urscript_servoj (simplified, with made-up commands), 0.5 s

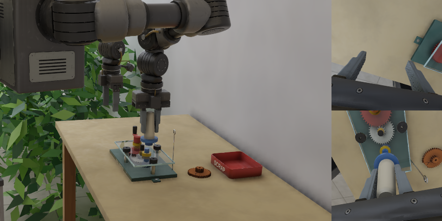R joints 94 6 -113 111 -68 -4 -62, 416 -55 145, 0 0 -100, 97 -24 0, 31. L joints 94 37 -115 116 -68 -7 -19, 448 259 142, 0 0 -100, -10 -100 0, 80. Torso joints 843. Base. Camera -437 -1348 627, 56 79 -26, 82 -56 5
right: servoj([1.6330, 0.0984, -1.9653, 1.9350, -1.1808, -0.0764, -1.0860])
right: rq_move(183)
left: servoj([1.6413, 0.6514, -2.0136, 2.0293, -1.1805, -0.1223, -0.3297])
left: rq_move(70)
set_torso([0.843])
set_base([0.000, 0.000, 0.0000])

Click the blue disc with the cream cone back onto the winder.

right: servoj([1.6096, 0.0589, -1.9705, 1.8765, -1.1754, -0.0793, -1.1015])
right: rq_move(255)
left: servoj([1.6410, 0.6525, -2.0138, 2.0293, -1.1801, -0.1225, -0.3307])
set_base([0.000, 0.000, 0.0005])
